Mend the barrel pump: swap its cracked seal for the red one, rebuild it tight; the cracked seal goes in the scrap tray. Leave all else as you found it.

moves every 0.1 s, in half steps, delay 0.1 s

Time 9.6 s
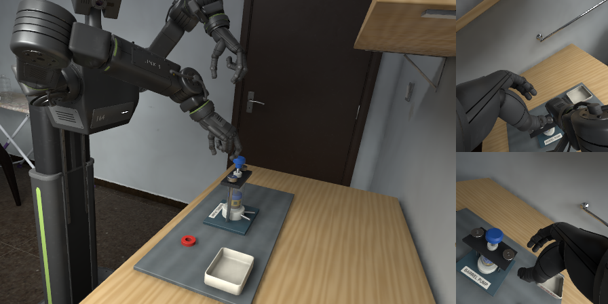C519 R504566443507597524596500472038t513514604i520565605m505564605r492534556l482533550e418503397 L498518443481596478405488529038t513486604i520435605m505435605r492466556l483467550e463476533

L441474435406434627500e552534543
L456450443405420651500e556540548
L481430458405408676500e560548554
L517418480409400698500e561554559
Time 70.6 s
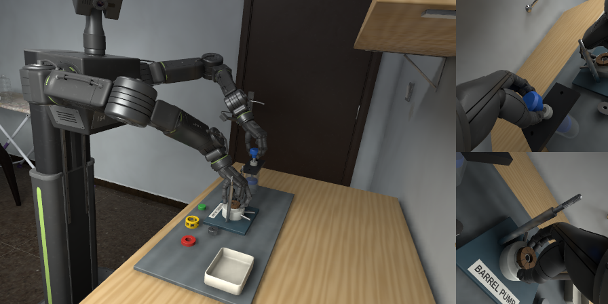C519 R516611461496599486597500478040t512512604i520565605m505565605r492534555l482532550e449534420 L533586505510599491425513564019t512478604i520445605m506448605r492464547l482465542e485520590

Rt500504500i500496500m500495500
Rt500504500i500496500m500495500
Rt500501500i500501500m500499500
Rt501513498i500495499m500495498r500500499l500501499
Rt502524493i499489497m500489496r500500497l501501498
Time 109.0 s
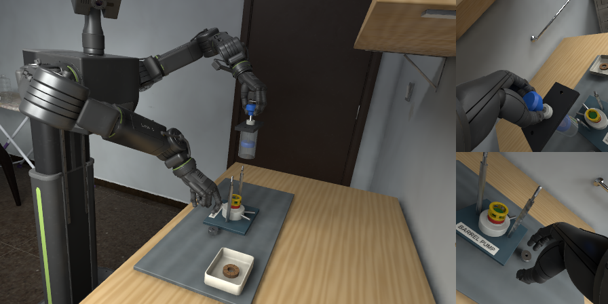C519 R496606440505599516594500467045t513511605i520568605m505568605r491534555l482534549e423530392 L522543476507599490424512565019t513478605i520445605m505449605r492464547l482465542e483497572

R532520474 L463548408e512506409
R515508490 L473580443e517524437
L486604475e520538461
L493610492e524546476
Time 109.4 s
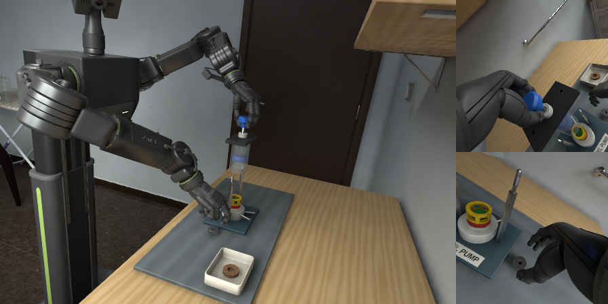C519 R501610435508597523594500465045t513511605i520568605m505568605r491534555l482534549e422534391 L516551461505599489424511564019t513478605i520445605m505449605r492464547l482465542e485496556

L497602501e523546483
L496578503e518538487
L496546503
L496520503
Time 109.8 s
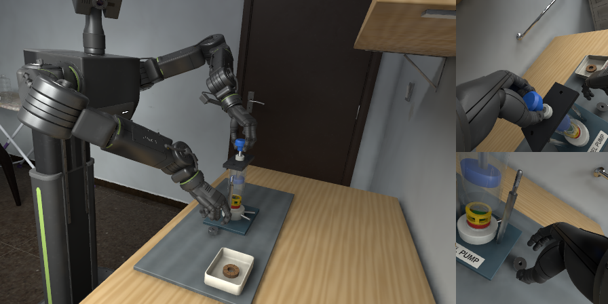C519 R501610435509597523594500465045t513511605i520568605m505568605r491534555l482534549e422534391 L516567460505599489424511564019t513478605i520445606m505449605r492464547l482465542e488503553

hold
hold
hold
hold
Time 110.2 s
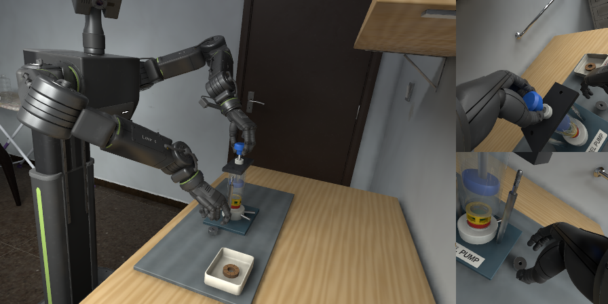C519 R501610435509597523594500465045t513511605i520568605m505568605r491534555l482534549e422534391 L516569460505599489424512564019t513478605i520445605m505449605r492464547l482465542e489504553

hold
R498498504 L498496504
R499498506
L500496504
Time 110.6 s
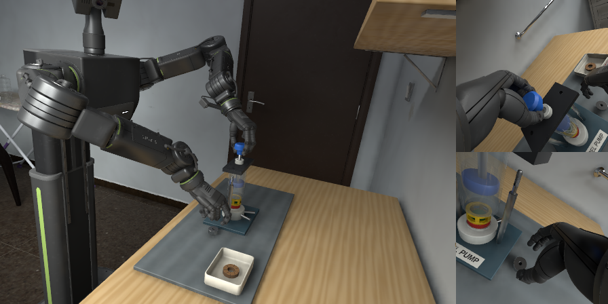C519 R501610436509597523594500465045t513511605i520568605m505568605r491534555l482534549e422534392 L516569460505599489424511564019t513478605i520445605m505449605r492464547l482465542e489504553

R500500504
L498498504
Lt500489497
hold
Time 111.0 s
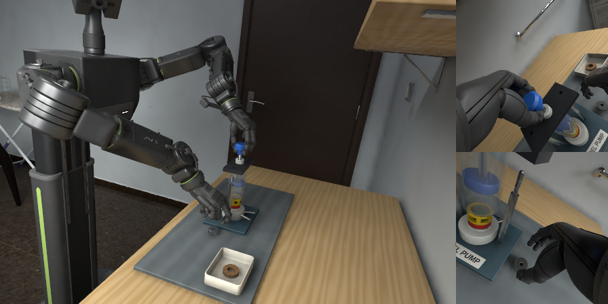C519 R502610436509597523594500465045t513511605i520568605m505568605r491534555l482534549e422534392 L516569460505599489424511564019t513478605i520445605m505449605r492464547l482465542e489504553

hold
hold
hold
hold
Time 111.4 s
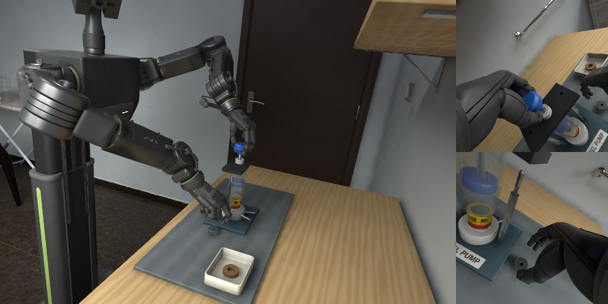C519 R502610436509597523594500465045t513511605i520568605m505568605r491534555l482534549e423534392 L516569460505599489424511564018t511478604i520445605m505449605r492464547l482465542e489504553

hold
L496500503501500498500
L495502502501498498500t503490498
L495506502
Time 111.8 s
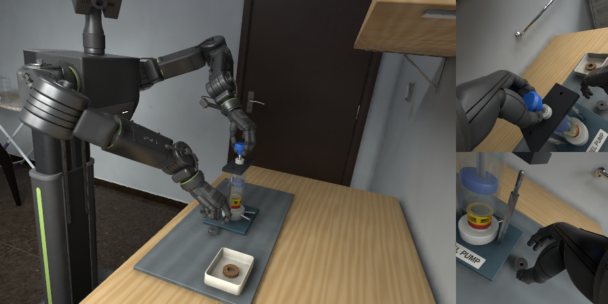C519 R502610436509597523594500465045t513511605i520568605m505568605r491534555l482534549e423534392 L516569461506599489424512564018t511478604i520445605m505449605r492464547l482465542e489504553

L496508500501498498500
L497512501
L499516502500500500500
L498520504497500501500
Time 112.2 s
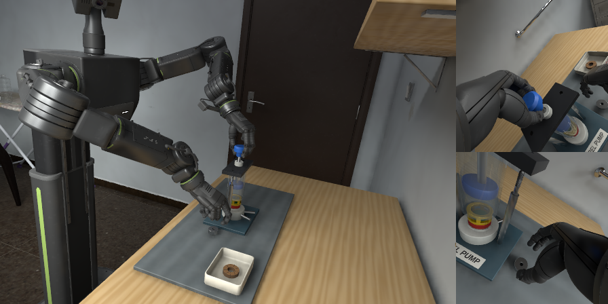C519 R502610436509597523594500465045t513511605i520568605m505568605r491534555l482534549e423534392 L516571460507599489424512564019t513478604i520445605m505449605r492464547l482465542e489505552

L498522504
L498518504
L498514504499500502500
hold
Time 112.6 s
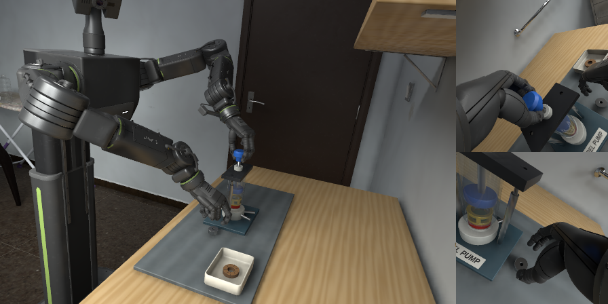C519 R502610436509597523594500465045t513511605i520568605m505568605r491534555l482534549e423534392 L516574460506599488424512564019t513478604i520445605m505449605r492464547l482465542e490507552

hold
Lt500490498
hold
L497498501
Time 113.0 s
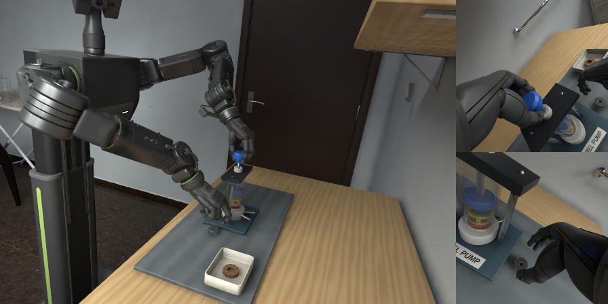C519 R502610436509597523594500465045t513511605i520568605m505568605r491534555l482534549e423534392 L516575461505599488424511564019t512478604i520445605m505449605r492464547l482465542e490508552

hold
hold
L499502502
L498506504
L498512504
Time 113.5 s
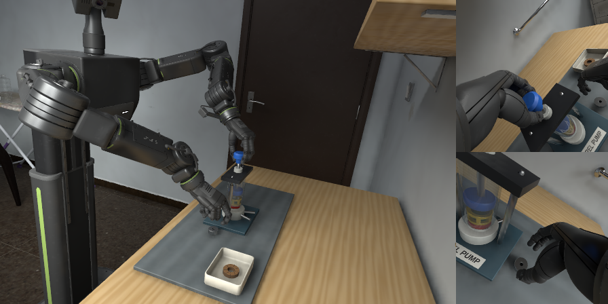C519 R502610436509597523594500465045t513511605i520568605m505568605r491534555l482534549e423534392 L516576460505599488424511564019t511478604i520445605m505449605r492464547l482465542e490508552

L498512504
L497512501
L497510501t502490497m501503498e501504494
Le499500493
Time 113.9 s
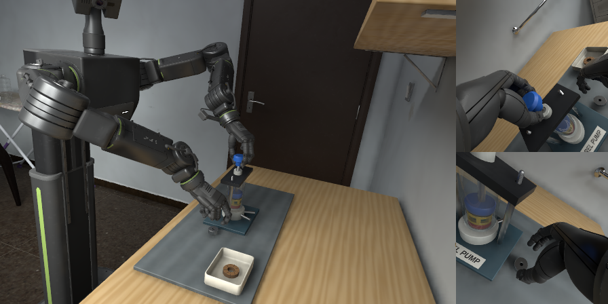C519 R502610436509597523594500465045t513511605i520568605m505568605r491534555l482534549e423534392 L516578460505599488424511564019t511478604i520445605m505449605r492464547l482465542e491510552

L498504504
hold
hold
hold
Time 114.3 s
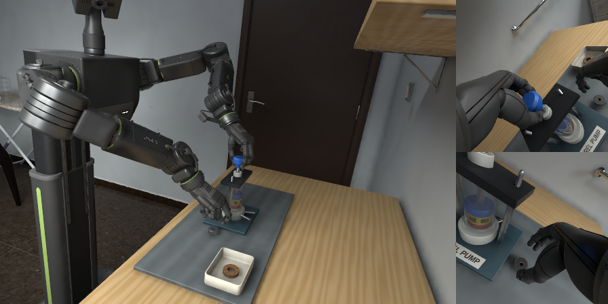C519 R502610436509597523594500465045t513511605i520568605m505568605r491534555l482534549e422534392 L516579460505599488424511564018t512477604i520445605m506449604r492464547l482465542e491510551

hold
Lt501495500i499504499m500501500
Lt500499500i500501500m500501500
Lt500501500i500499500m500499500
Li500498500m500498500
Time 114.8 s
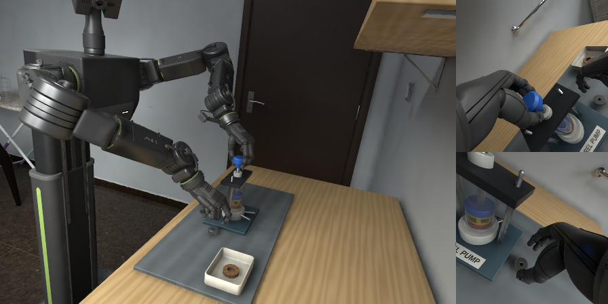C519 R502610436509597523594500465045t513511605i520568605m505568605r491534555l482534549e422534392 L516579461505599488424511564021t512479604i520443606m506449605r492464547l482465542e491510551

Lt500501500i500498500m500497500
Lt500502500i500498500m500497500
Lt500509500i500491500m500487500r500502502l500501503
Lt501511500i500491499m500483499r500502503
Lt501507500r500502504l500502505
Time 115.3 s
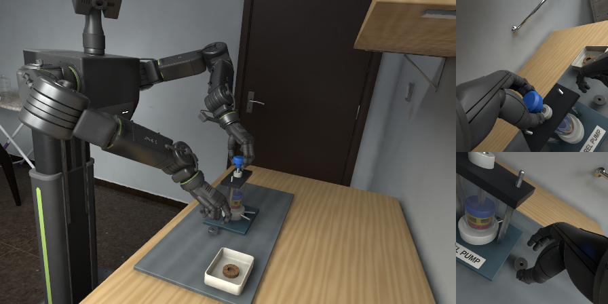C519 R501610436509597523594500465045t513511605i520568605m505568605r491534555l482534549e422534392 L516579461505599488424511564030t512483604i520439606m506442605r492464548l482465543e491509551

Lt501502500m499496500r500501505l500500503
Li500499500m499501501l500500502
Lr500499503l500500501
L497486501r500500502l500500501
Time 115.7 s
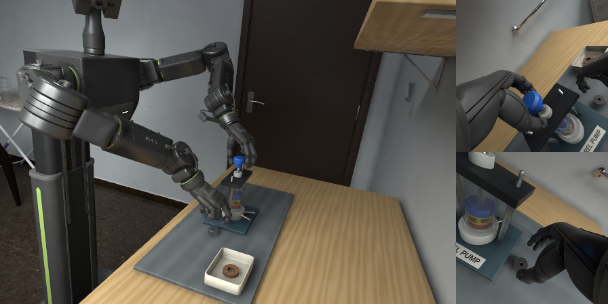C519 R501610436509597523594500465045t513511605i520568605m505568605r491534555l482534549e423534392 L516579461505599488424511564045t513489604i520432605m505431605r492467553l481466548e491509551

L497460501m500501500
L498438512500498500500r500500501l501501502
L500430534499496502500
L504442565497492505500e486470565
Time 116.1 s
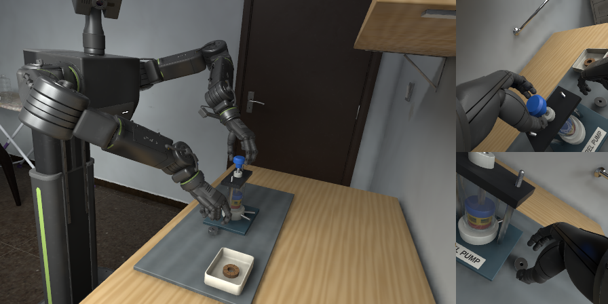C519 R502610436509597523594500465045t513511605i520568605m505568605r491534555l482534549e423534392 L516574461505599488424512563045t513489604i520432605m505432605r492466555l482467549e490507552

L509462599496488507500e486482592
L510490623494484511500e485498610
L510514632493482512500e485516619
L506548618493480514500e490536601
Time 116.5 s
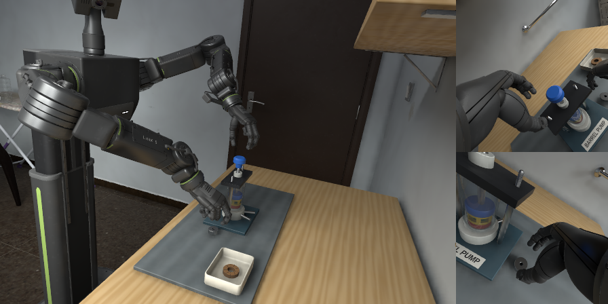C519 R501610436509597523594500465045t513511605i520568605m505568605r491534555l482534549e422534392 L517567473503599487420510559045t513489604i520432605m505432605r492466556l482467550e488503565

L499582588493480514500e501554566
L494614554493480512500e515568528
L489630526493480512500
L488638510496482512500
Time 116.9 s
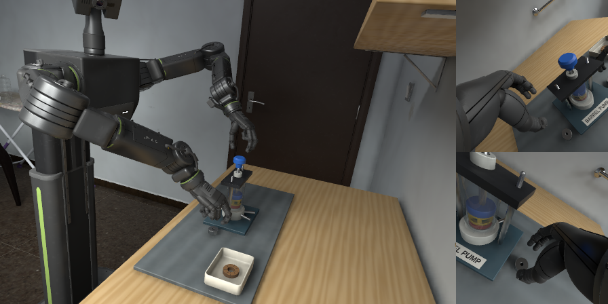C519 R501610436509597523594500465045t513511605i520568605m505568605r491534555l482534549e423534392 L518578489497598482413507549045t513489604i520432605m505432605r492466556l482467550e487510579

L486638504494482511500
R497498501 L486628501495484509500e521584477
L487608502495486509500e515572481
L490578502497490505500e510550481
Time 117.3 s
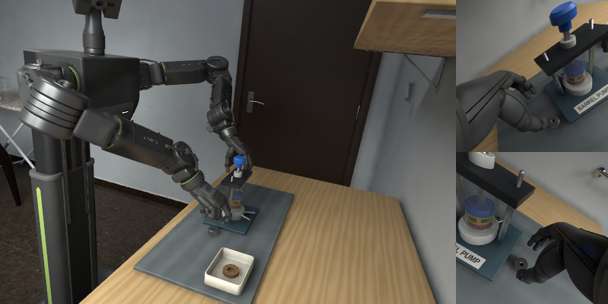C519 R502610436509597523594500465045t513511605i520568605m505568605r491534555l482534549e423534392 L517600490493598479408502540045t513489604i520432605m505432605r492466556l482467550e491524577

L493544501e506532489
Le503516495
hold
hold
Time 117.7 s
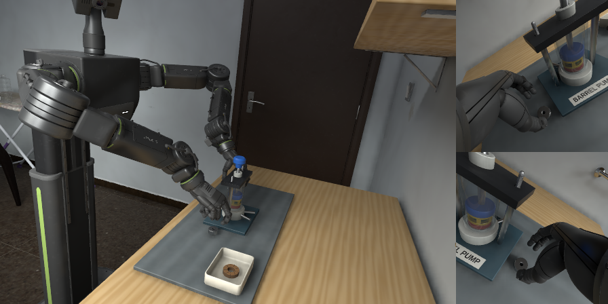C519 R501610436509597523594500465045t513511605i520568605m505568605r491534555l482534549e422534392 L515609490492597478407500536045t513489604i520432605m505432605r492466556l482467550e492531575

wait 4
L498498499
hold
hold
R499514502 L500516500
R499530502 L500532500
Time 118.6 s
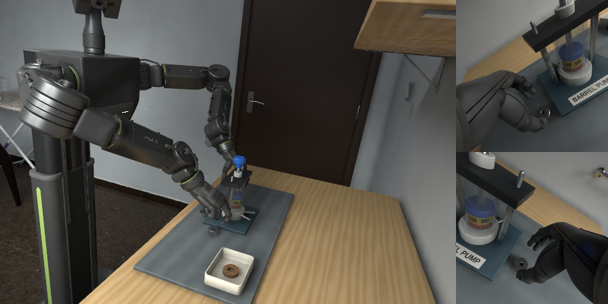C519 R501610436509597523594500465045t513511605i520568605m505568605r491534555l482534549e423534392 L515610490492597478407500536045t513489604i520432605m505432605r492466556l482467550e492531575

R499540502 L498542499
R499540502 L498542499
R497536501 L498538499
R497532501 L499532502e502522488
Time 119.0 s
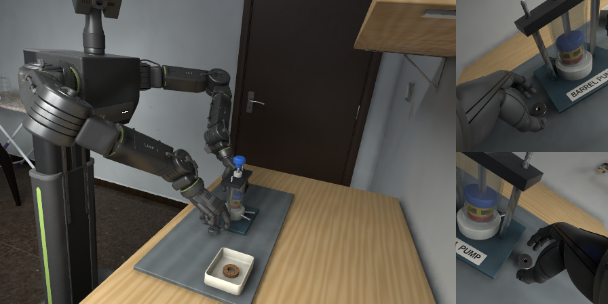C519 R502616436509597523594500465045t513511605i520568605m505568605r491534555l482534549e423538392 L516616489491597478407500536045t513489604i520432605m505432605r492466556l482467550e493535574

R497522501 L496522503e501514494
Le501508494
L497504501
hold
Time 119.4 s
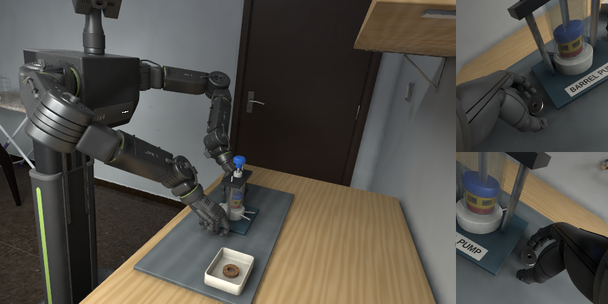C519 R502620436509597523594500465045t513511605i520568605m505568605r491534555l482534549e424541393 L515620489492597478407500536045t513489604i520432605m505432605r492466556l482467550e493538573

hold
Rt500503500i499497500m500497500l501499501 Lt500497500i500503500m500503500
Rt500505500i499495500m500495500 Lt500495500i500505500m500505500
Ri500495500m500495500 Lm500505500
Rt500505500i500495500m500495500 Lt500496500i500505500m500505500
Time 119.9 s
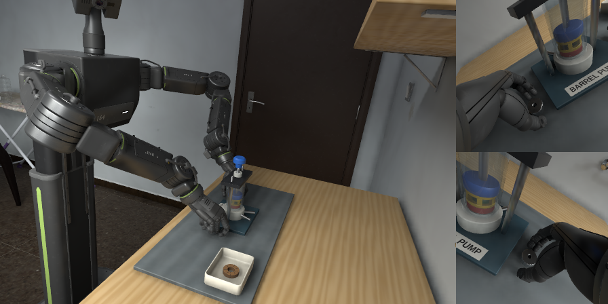C519 R502620436509597523594500465038t513514605i520564605m505564605r491534555l482533550e424541393 L515620489492597478407500536038t513486604i520436605m505436605r492466556l482467550e493538573

Rt500505500i500495500m500495500 Lt500496500i500504500m500505500
Rt500505500i500495500m500495500 Li500504500m500505500
Rt500505500i500495500m500495500 Lt499497500i500504500m500505500
Rt500505500i500495500m500495500 Lt499496500i500504500m500505500
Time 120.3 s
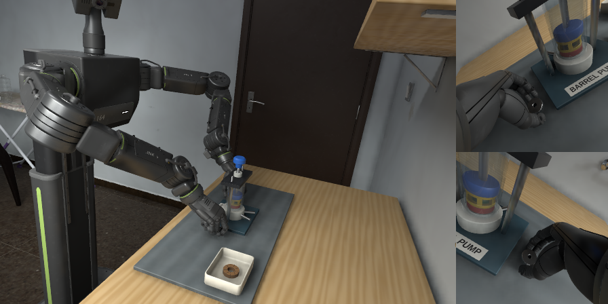C519 R502620436509597523594500465026t513519605i520558605m505558605r491534555l482533550e424541393 L515620489492597478407500536028t513482604i520441605m505442605r492466556l482467550e493538573

Rt500506500i500495500m500495500 Li500504500m500505500
Rt500503499i500499499m500499499 Lt500501500i500504500m501500500
Rt500508498i499497499m500497499r500500499l500500499 Li500504500
Rt501514496i499494498m500495497r500500497l500500498 Li500504500
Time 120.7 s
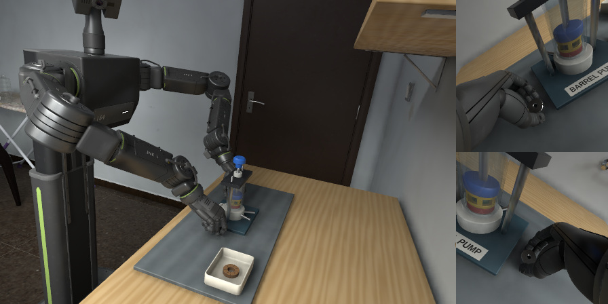C519 R502620436509597523594500465023t513521605i520556605m505556605r491534555l482533550e424541393 L515620489492597478407500536024t512481604i520445605m505444606r492466556l482467550e493538573

Rt501516495i499492498m500493497 Lt501494499i499500500m500503499
Rl501500498 Lt501488498i499502499m499506498r500500498l500500498
Rt501515496i499491498m500492498r500500498l501501498 Lt502483496i499505498m499508497
Rr500500498 Li499507497r500500497l501500498
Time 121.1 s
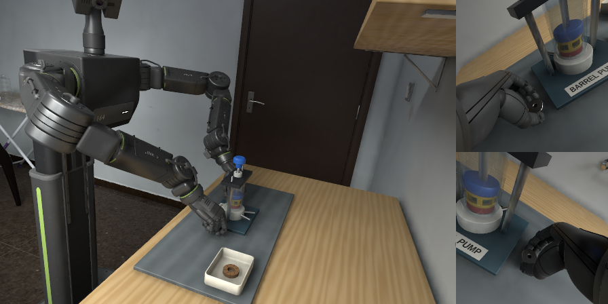C519 R502620436509597523594500465020t513523604i520556605m505556605r491534553l482533547e424541393 L515620489492597478407500536022t513480604i520445605m505445605r492466555l482467549e493538573

R498494499r500500498l500500498 L499494502i499508498l501500498
R498470499e499476497 L499470502t501486496m500508497r500500498
R498438499500496500500m500493497r500500498l500500498e495454493 L500438500500496500500r500500498l500500498
R500402500500484500500e485426490 L504402500498484499500e498436504
